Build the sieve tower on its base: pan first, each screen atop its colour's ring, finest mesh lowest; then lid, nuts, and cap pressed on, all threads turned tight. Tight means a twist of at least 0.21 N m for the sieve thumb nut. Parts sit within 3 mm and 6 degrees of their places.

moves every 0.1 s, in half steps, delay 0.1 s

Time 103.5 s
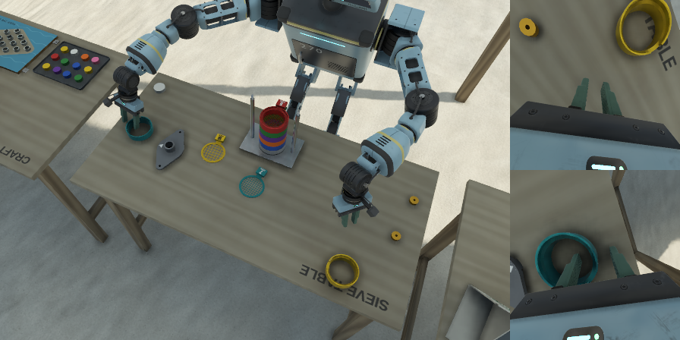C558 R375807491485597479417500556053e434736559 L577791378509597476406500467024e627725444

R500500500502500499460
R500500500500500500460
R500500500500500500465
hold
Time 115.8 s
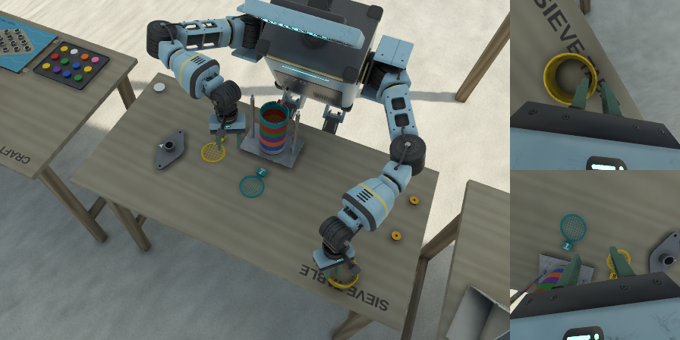C558 R479767436501599483400500494053e425709500 L559796337509597476406500466024e609728402

R521520502503442501500
R521524503503440503500 L500502500
R521524502503442503500
R521522502503442503500e506512484
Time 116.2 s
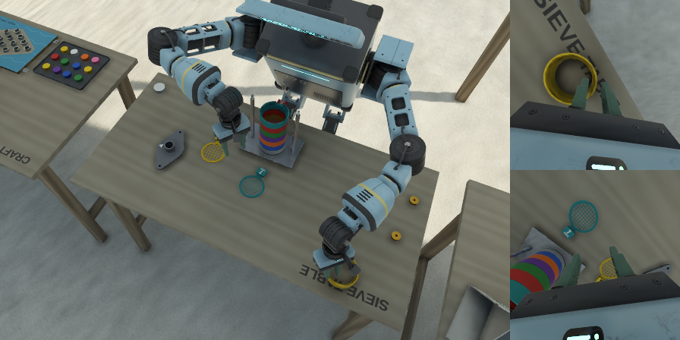C558 R484772436507599488416500447053e425713497 L559796337509597476406500466024e609728402

R519520502503442503500e510506482
R519520502503442503500
R519522502503442503500
R519524502502440504500
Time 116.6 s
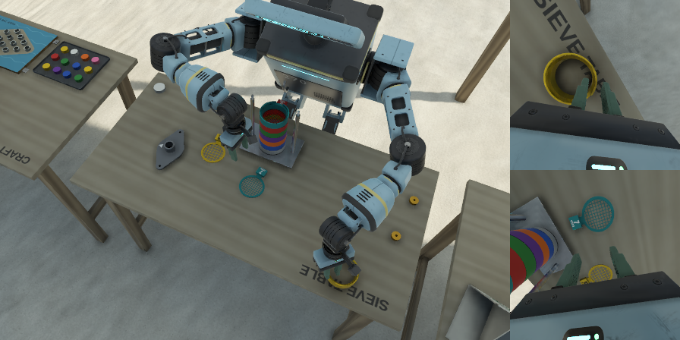C558 R488777437509599495447500415053e427715493 L559796337509597476406500466024e609728402

R520522500500442504500
R521522502502442504500e514508478
R519522502502442504500e513506481
R518524501500442504500e513510481
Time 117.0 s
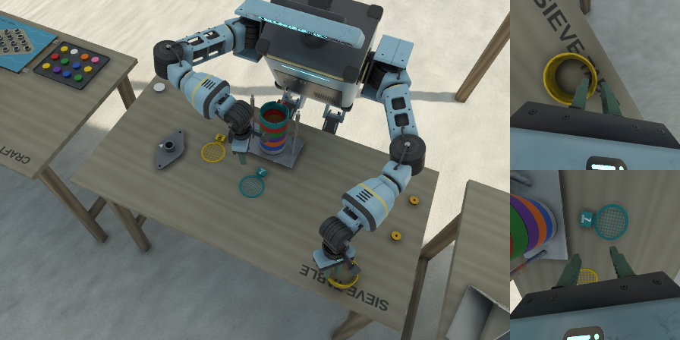C558 R492782437507600499489500401053e430719488 L559796337509597476406500466024e609728402

R520526500500442504500e518512476
R520526500500442504500
R522526501499442503500
R522528501499442503500
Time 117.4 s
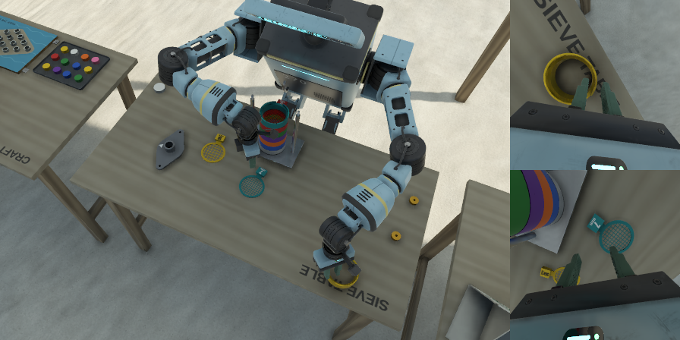C558 R496787437504600501528500404053e434721483 L559796337509597476406500466024e609728402

R524528500497444503500
R526530499497444503500e522512477
R526530499497448503500e519508480
R524530500496454502500
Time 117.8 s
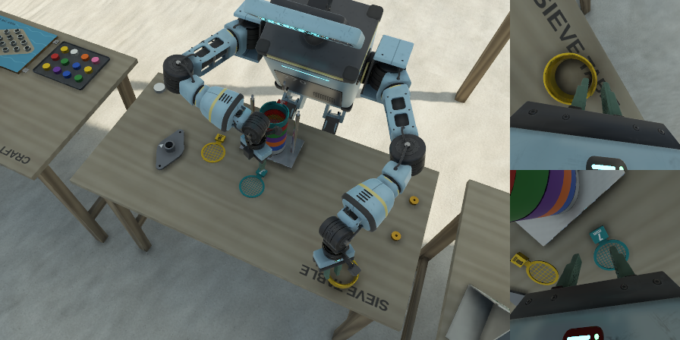C558 R502794437501600501570500428053e438725479 L559796337509597476406500466024e609728402

R522524501498466501500
R515518500500478500500
R508508498498488501500
hold
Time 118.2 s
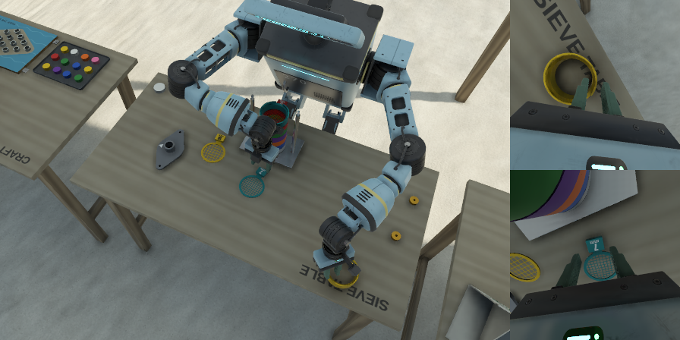C558 R506799437500600500584500446053e441728475 L559796337509597476406500466024e609728402

R500500500500500500500
hold
R500504500 L500502500
R502516504 L497508503498502501500
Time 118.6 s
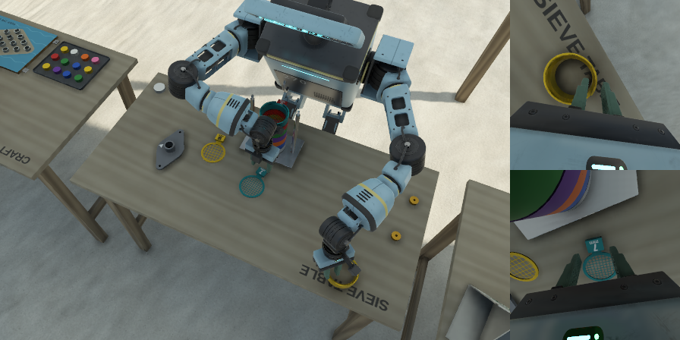C558 R506799437500600500585500447053e441728475 L559796337509597476406500466024e609728402

R503530505 L494518507
R502538504 L496530506
R500538500 L499536503
R500532500 L500530500
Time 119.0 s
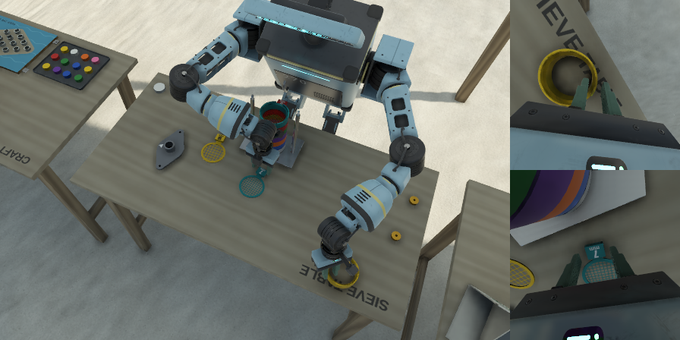C558 R507806438500600500585500447053e442731475 L558801338508597475406500467024e609730402

R500522500 L500520500
R500514500 L500514500
R500508500 L500510500
hold
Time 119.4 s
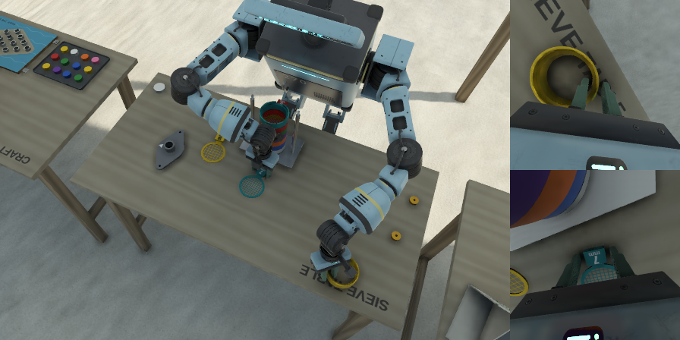C558 R507810438500600500585500447053e442734475 L558805338508597475406500467024e608733402

hold
hold
R500500500500500500460 L502500499500500500476
R500500500500500500460
R500500500500500500460
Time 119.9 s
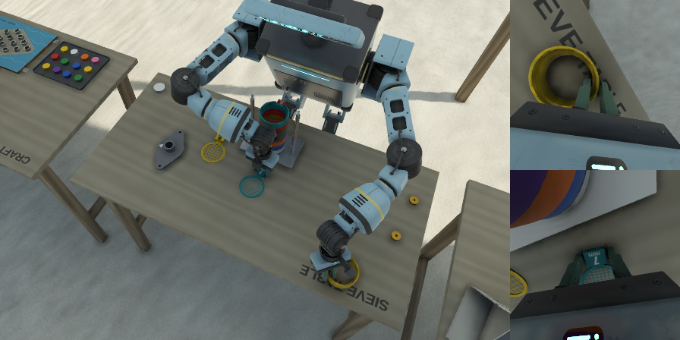C558 R507810438500600500585500447039e442735475 L558806338508597475405500467011e608733402

R500500500500500500464
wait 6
R500492500 L500490500
R500478500e501478497 L498476501
R503456501e500468500 L500460513e518470501
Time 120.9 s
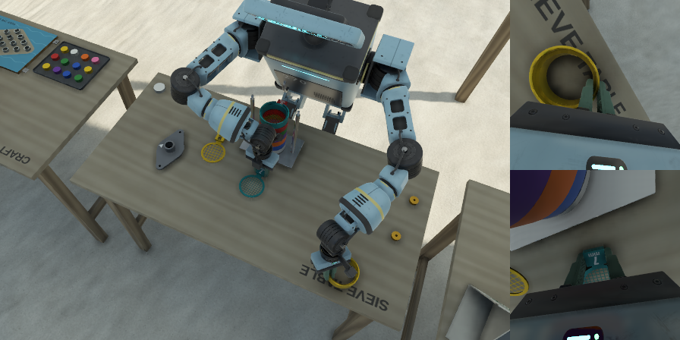C558 R507809438500600500585500447035e442734475 L558804338508597475406499467009e609733402

R508434503500498500500e498464501 L503450536e534458502
R511416504500496500500e501454502 L505446559e550454503
R514408507502494499500e503450501 L506460585e556462507
R519402507502494499500e507448501 L505472592e554472508
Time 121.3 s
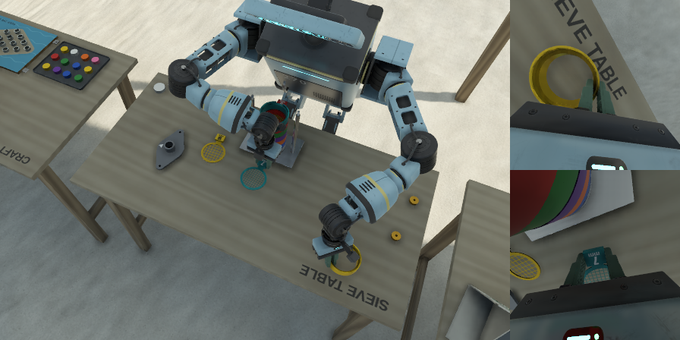C558 R508794439500600500586500448035e442726475 L559794347508596474405499467009e616725402

R521400508502494499500e511446499 L506488590e548480509
R521400508500494500500e513446500 L505498573e531488505
R521402508500494500500e516448501 L505504553e519494507
R521404508502494499500e518452501 L501504530
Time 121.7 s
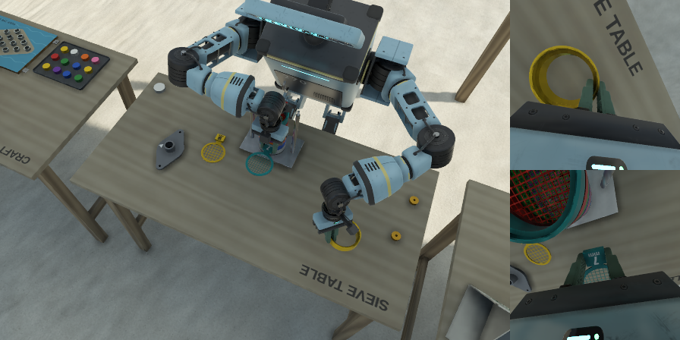C558 R513772440500600500588500452035e444714475 L560792365508596474405499467009e626720404

R520404510502494499500e521452502 L501504513
R520402510500494500500e520446506
R522402510500494500500
R522408510
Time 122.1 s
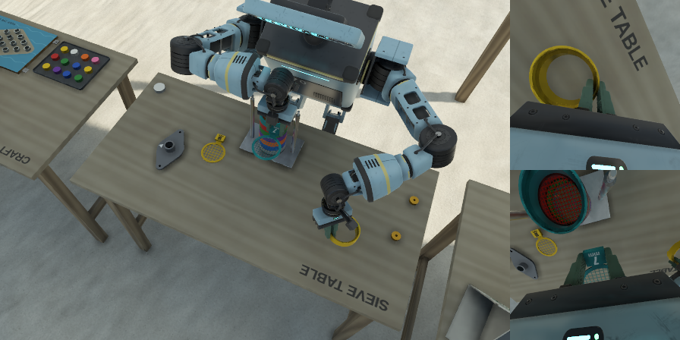C558 R517750442500600500590500456035e448703476 L561792368508596475405500467009e627720405

R519418509
R517438508e522464505
R513456505
R508474503
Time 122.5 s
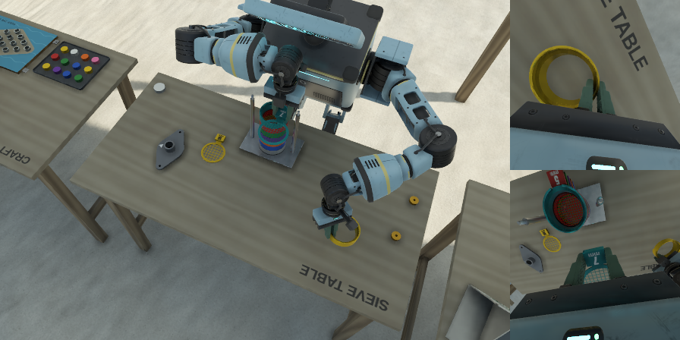C558 R521734444500600500590500457035e453694477 L561792368508596475405500467009e627720405

R503488501
hold
hold
hold
B496499500
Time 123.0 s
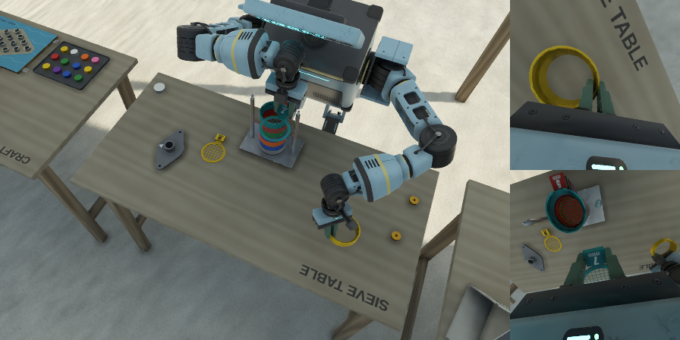C558 R522731444500600501590500457035e454692477 L561792368508596475405500467009e627720405

B486495500
R502500504 B472489500
B460484500
B451481500
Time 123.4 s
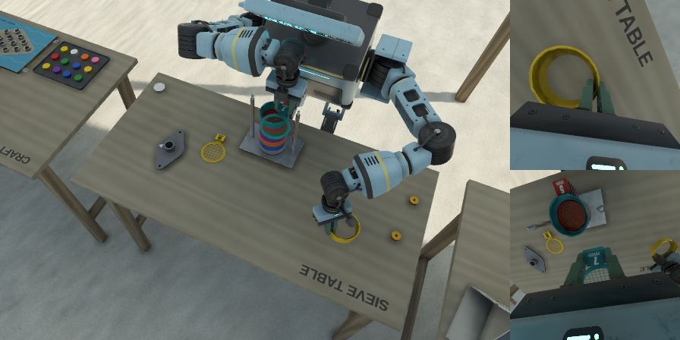C558 R523732449500600501590500457035e455692484 L561793373508597476406500467009e628720411

B447479500
B450480500
B457483500
B468488500
